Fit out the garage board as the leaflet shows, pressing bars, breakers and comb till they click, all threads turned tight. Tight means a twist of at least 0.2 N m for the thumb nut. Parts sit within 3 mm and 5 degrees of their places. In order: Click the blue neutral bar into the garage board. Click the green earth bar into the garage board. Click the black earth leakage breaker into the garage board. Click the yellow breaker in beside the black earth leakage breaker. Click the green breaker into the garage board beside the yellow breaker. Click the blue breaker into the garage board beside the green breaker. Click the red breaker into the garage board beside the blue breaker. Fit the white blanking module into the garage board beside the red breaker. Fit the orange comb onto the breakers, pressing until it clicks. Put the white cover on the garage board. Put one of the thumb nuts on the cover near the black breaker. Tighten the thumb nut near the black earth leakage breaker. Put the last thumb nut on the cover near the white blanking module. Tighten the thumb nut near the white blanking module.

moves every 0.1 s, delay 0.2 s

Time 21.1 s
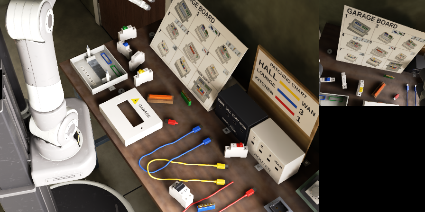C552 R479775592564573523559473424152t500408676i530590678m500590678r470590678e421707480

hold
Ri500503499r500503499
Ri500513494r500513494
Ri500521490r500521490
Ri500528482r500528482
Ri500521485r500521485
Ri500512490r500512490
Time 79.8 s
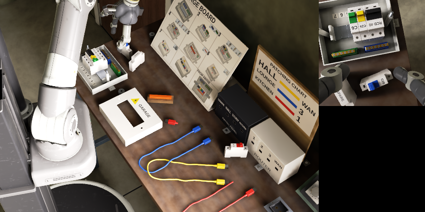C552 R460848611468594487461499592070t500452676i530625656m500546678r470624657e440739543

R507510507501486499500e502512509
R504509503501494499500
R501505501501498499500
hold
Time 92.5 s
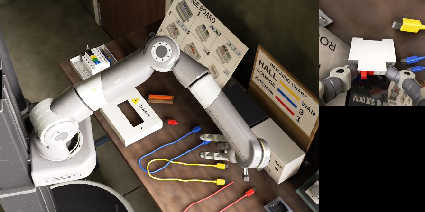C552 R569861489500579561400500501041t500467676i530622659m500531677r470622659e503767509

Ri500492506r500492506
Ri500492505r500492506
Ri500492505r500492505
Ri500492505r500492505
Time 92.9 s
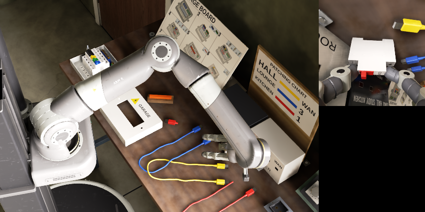C552 R569861489501579561400500501039t500467676i530613666m500530677r470613667e503767509

R500498500i500492505r500493504
R500492500i500492505r500493504
R499483501i500492504r500494503
R497469502500498500500e491482500
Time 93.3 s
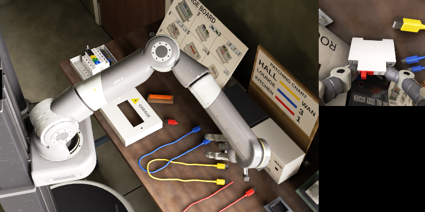C552 R569861489501579561400500501039t500467676i530603672m500530677r470604672e503767509

R493457505500494500500r500496502e487474498
R484454513500485500500i500497501r500496501e483467495
R474458521500476500500e481466494
R466471529500468500500r500497501
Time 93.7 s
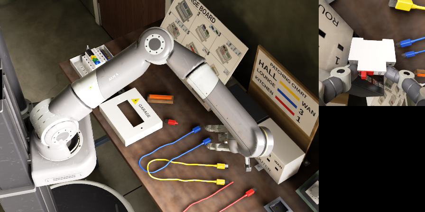C552 R568848490498579561400500497039t500467676i530597675m500530677r470599675e499759509

R461484534500463501500
R463494537500461501500
R467498539500461501500
R469500541500461501500
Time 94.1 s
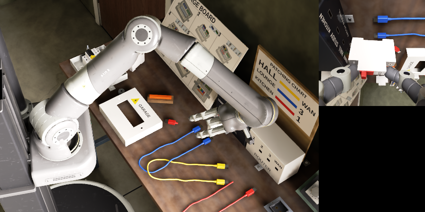C552 R551835504469580552415500448039t500467676i530595676m500530677r470595676e490746508

R469500543500461501500
R469501544500462501500
R468500545500462501500
R465500546500462501500
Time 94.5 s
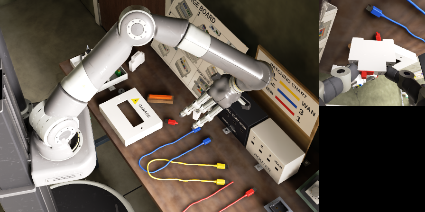C552 R538835519447579529452500412039t500467676i530595676m500530677r470595676e484742513

R463500546500462501500
R460500546500463501500e472499528
R458500546500463500500
R455500545500462500500
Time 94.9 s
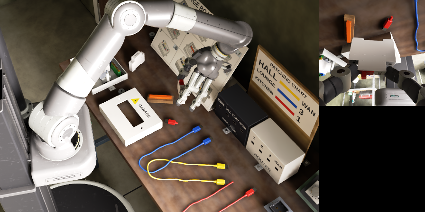C552 R520835541439579489517499401039t500467676i530595676m500530677r470595676e476741523

R453499544500463500500
R451500542500463501500
R449500541500463501500
R448500539500463500500
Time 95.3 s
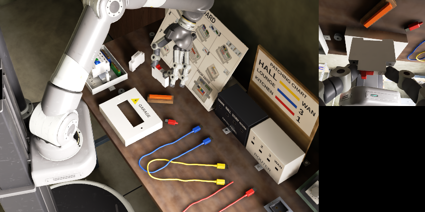C552 R503835558453579461563499422039t500467676i530595676m500530677r470595676e460740535

R447499536500463500500
R446499534500463501500
R445500531500463501500
R443500522501463500500
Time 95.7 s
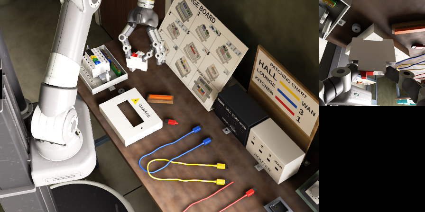C552 R480835575482579441595500470039t500467676i530594676m500530677r470595676e443738542

R442500513501464500500
R449503505500468500500
R460508501500474500500
R476511500500484500500
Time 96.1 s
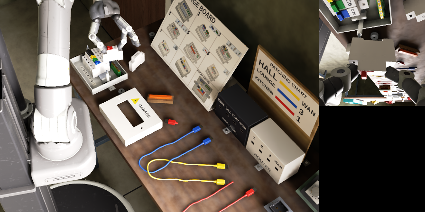C552 R456835585517579441596500527039t500467676i530595676m500530677r470595676e425734541

R489510499500493501500
R497507500500498501500
R500502500
hold
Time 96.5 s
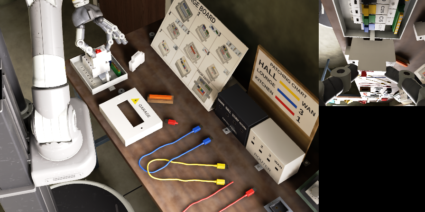C552 R444840586533579448585500553039t500467676i530594676m500530677r470595676e417732539

hold
hold
hold
R499511499500499499500t500522493i500505498m500468488r500504498
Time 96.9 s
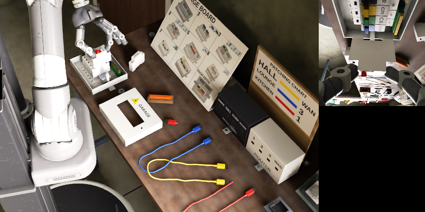C552 R444840586533579448585500553039t500467676i530594676m500530677r470595676e417732539

R499522499501498499500t500536484m500449473r500505498
R499527499t500543479i500503499m500441463r500503499
R500526500i500499500m500441463r500499500
R500523501i500497501m500441464r500497501
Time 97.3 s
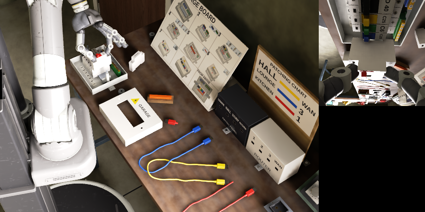C552 R444847586534579449584499555038t500468675i530598675m500529677r470598675e417734540

R499518502500500500500t500541480i500497501r500497501
R498513502e495507506
R499510501
R499508500
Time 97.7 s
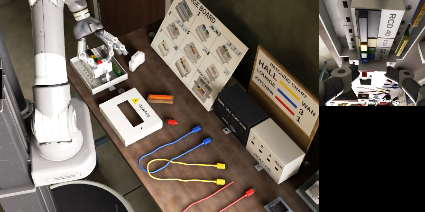C552 R443855586534578448584499554037t500469675i530596675m500530677r470596675e417739545

R500507500
R500508500
R500508500
R500511500
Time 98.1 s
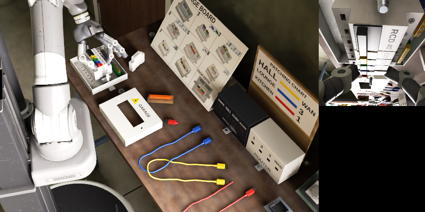C552 R443860586534578448584499554037t500469675i530596676m500530677r470596676e415741547

R501513501
R501514501
Rt500541480i500499501m500440463r500499501
hold
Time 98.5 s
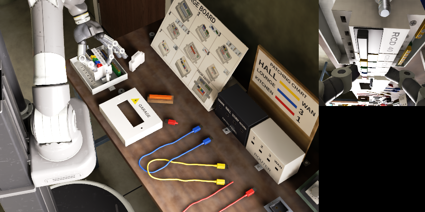C552 R443860586534578448584500554037t500469674i530596676m500530677r470596676e416742548

hold
R500505501t500537483i500498501m500445469r500498501
R500498501t500533487i500497501m500451476r500497501
R500497501t500528490m500458482
Rt500523493m500465487
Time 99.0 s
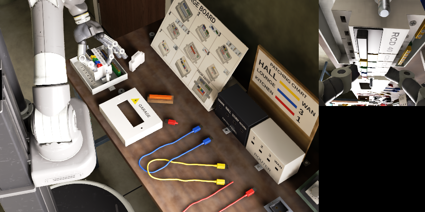C552 R443860586534578448584500554037t500469674i530594677m500530677r470594677e416742548

Rt500520494i500501500m500469489r500501500
Rt500518495m500473491
R500499500t500513496m500480494
R500500500t500505499i500499500m500493499r500499500
R500501500t500499500m500501500
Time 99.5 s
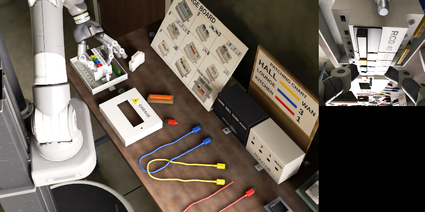C552 R443860586534579449584499554039t500468675i530594677m500530677r470594677e415741547

Rt500498500m500502500
R500500500t500497500m500503500
R500498500t500496500m500503500
R500494500t500490500i500515493m500509500r500515493
R500485499i500517491r500517491
R500480499t500493500i500525485r500521488
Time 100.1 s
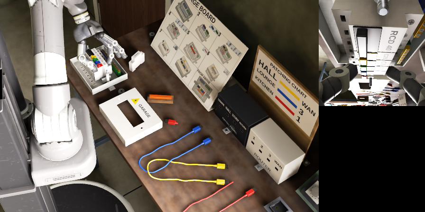C552 R443860586534579448584499555044t500465675i530592677m500533678r470592677e415741547

R500486499i500519487r500516489
R500496500i500514489r500515489
Ri500508493r500511492
R500500500r500507494
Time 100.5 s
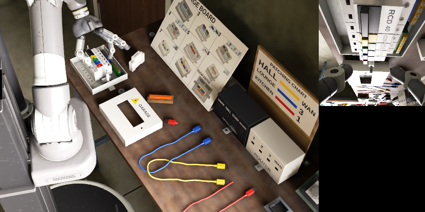C552 R443853586534579449584499555061t500457675i530616664m500541678r470613666e415738544

R500499499t500496500m500504500
R502494500502500501500t500495500i500502499m500505500
R506489502505498503500r500501499
R517488505512495509500
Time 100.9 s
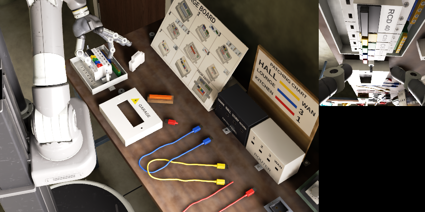C552 R443853586534579449584499555062t500456675i530623658m500542678r470623658e415738544

R528490508520493515500
R534493510524492519500
R535497510524491520500e528475461
R533499509523492520500e520483470
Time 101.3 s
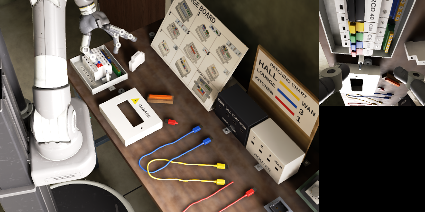C552 R450849589526590466580500560070t500452675i530625657m500546678r470624657e423728534

R529499507520493518500e520489478
R528499505518493517500e523495485
R527501505517494517500e526500492
R526504506517494517500e530506499
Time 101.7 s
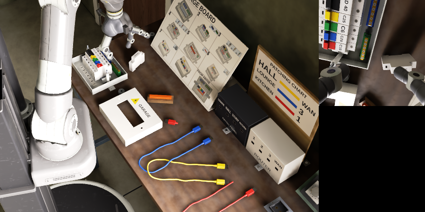C552 R463848594500600499572501570071t500452675i530625657m500546678r470624657e434720521

R526506507516494517500e535512504
R521508506512496514500e533514505
R513510503507498508500
R504508501504499504500
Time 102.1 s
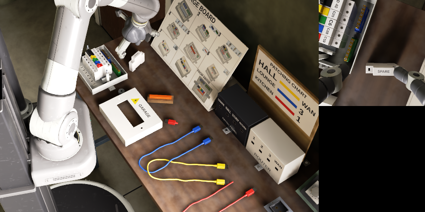C552 R474849597474594521564500577071t500452675i530625657m500546678r470624657e446722520

hold
hold
R500500500
R500501500t500502500m500498500
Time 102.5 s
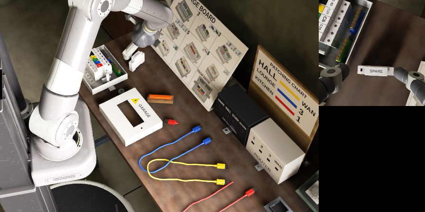C552 R477852598466590527562500578071t500452675i530625657m500546678r470624657e453726521

R501511501t500510500m500490500
R503525502t500512500m500488500
R504524503t500512500m500488500
R503513503t500512500m500488500
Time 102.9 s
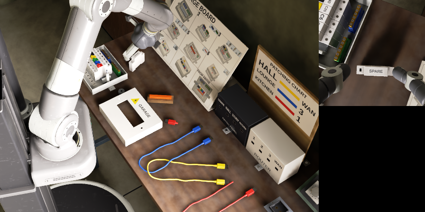C552 R478856598466590527562500578063t500456676i530625657m500542678r470624657e454727522

R502504502t500501500m500499500
Rt500504500i500499501m500493499r500498502
R501501501t500507498i500495504m500488496r500495505
Rt500512497i500491508m500482495r500493506
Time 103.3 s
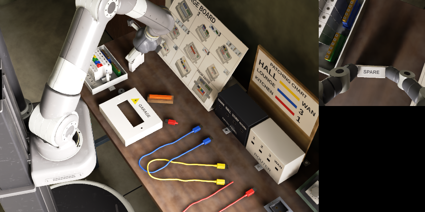C552 R479861600466590527562500578044t500465676i530625657m500532678r470624657e457730525

Rr500492506
Rt500512497i500492506m500484495r500492506
Ri500492506r500492506
Ri500492506r500492505
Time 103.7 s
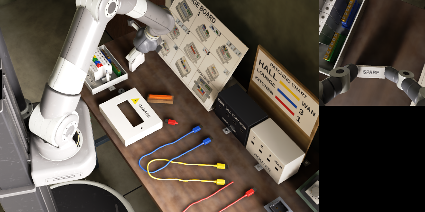C552 R479861600466590527562500578040t500466675i530617664m500529677r470616664e457731526

Ri500492505r500492505
Ri500495503r500492505
R500500500i500498501r500492505
R500495500i500496502r500492505
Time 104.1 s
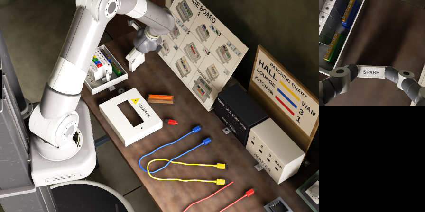C552 R479861600466590527562500578040t500466675i530607671m500529677r470607670e457731526

R500487500
R498473498
R495460496500501500500i500495502r500498501
R484456490500505500500
